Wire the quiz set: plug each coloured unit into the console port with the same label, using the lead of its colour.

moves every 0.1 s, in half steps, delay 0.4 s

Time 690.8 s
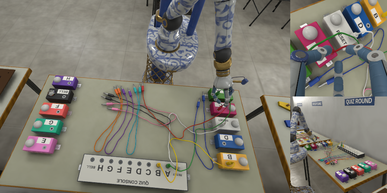C561 R604679346525581446411498455031t500477646i521512647m480511646e562562415

R484490530528500514500
R488496518526502514500
R492498510522502512500
R496500502516500508500
hold
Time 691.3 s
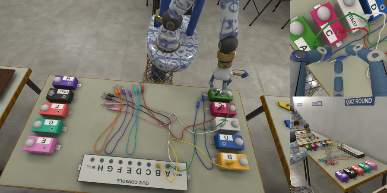C561 R599674357517592466411500454030t500477646i520512646m480511646e568558433

R500500500504500502500
hold
hold
hold
B500497500
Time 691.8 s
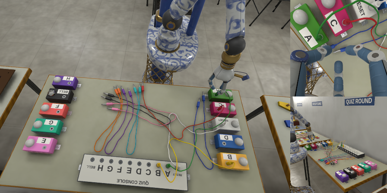C561 R598674359510597479411500455030t500477646i520512646m480511646e573560433

B500488500
B500474500
B500461500
B500453500
B500450500
B500453500
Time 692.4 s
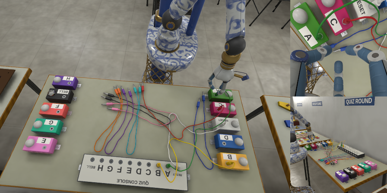C561 R597674360509598480411499455030t500477646i520512646m480511646e572560433

B500461500
B500472500
B500487500
hold
hold
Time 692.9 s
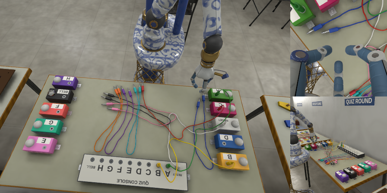C561 R573673361510597480411500455030t500477646i520512646m480511646e549560435

R490500504500502506500 B500499500
R474500508500506514500
R460500513500512524500
R448500519500516532500
R434504523500518534500
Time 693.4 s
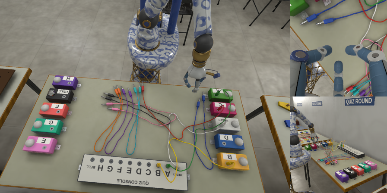C561 R566674362510597480411500455030t500477646i520512646m480511646e541560435

R422510525500522532500
R412524527502524524500
R406538527504522514500
R402548527508522500500
R402554527512520488500
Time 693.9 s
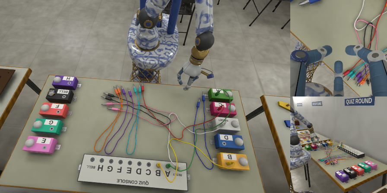C561 R553674366487597480409480464030t500477646i520512646m480511646e547562441

R406554523514518476500
R412550521514516470500
R412548521514516472500
R410552521516516476500
R420552519514514484500
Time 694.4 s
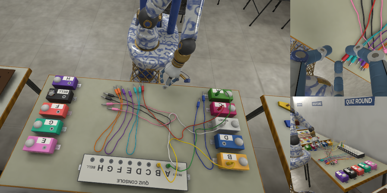C561 R529684373477597489405475482030t500477646i520512646m480511646e547563436

R436548515508512492500
R460536511504508498500
R480522506
R494510502
hold
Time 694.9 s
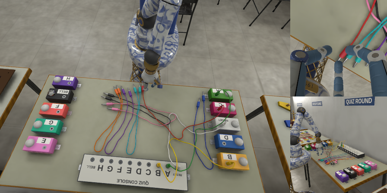C561 R507698380499600505400499494030t500477646i520512646m480511646e527564412

hold
hold
R500498498504502498500
R498498498510502496500
R498498496516500492500
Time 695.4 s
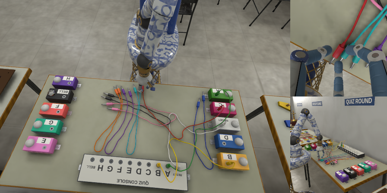C561 R501704381500600507400500497030t500477646i520512646m480511646e524567404

R498496496522500488500
R494500496528500484500
R494504496530500484500
R496512496524500486500
R498518496516500490500e497538460
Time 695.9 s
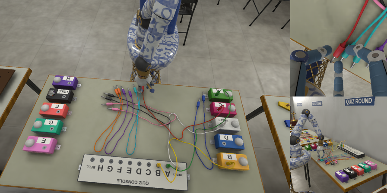C561 R501703381504599515400505498030t500477646i520512646m480511646e524569402

R498520498508500494500
R498518500
R498514502i501501501
R500508500500500500500
R506504500
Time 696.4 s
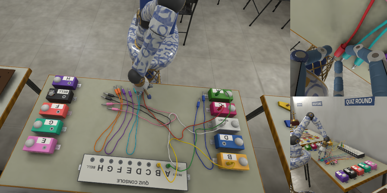C561 R501706381515592535401516500030t500477646i519512646m480511646e523578391

R510502500i502501501
R512500502
R512500504i502501501
R508500510
R506500516
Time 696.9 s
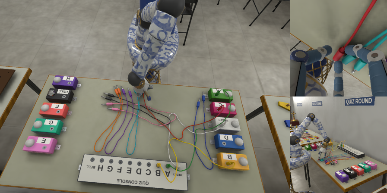C561 R501708381515592536401516501030t500477646i519511646m480511646e523581388

R504500520
R502500522i500499500
R500500524
R500500522
R500500516
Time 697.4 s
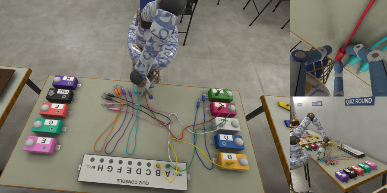C561 R503708383515592536401516501031t500477646i521512647m480512646e524580389

R500498510
R500492506
R502486502
R502482498494500504500
R504482492488500508500
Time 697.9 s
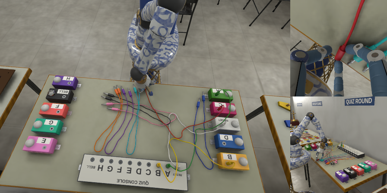C561 R504708388515592536401516501031t500477646i521511647m480512646e523578391

R506488486480500512500
R508496482474500514500
R508502480472500516500
R506504482474500516500
R504502486480500512500
